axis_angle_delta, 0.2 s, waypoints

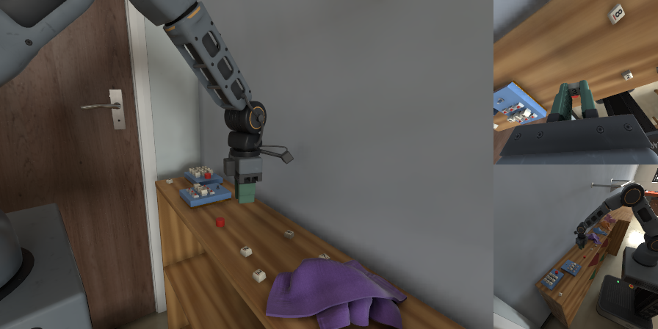R 528 33 79, 1 0 -100, -41 -91 0, 17. Base. Camera 164 -386 318, 64 72 -28, 75 -66 2

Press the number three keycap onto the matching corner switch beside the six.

position: -1.3 5.7 0.2; rotation: 0.05 0.09 1.00 5.0; gripper: 0.0
base: 0.0 0.0 0.0
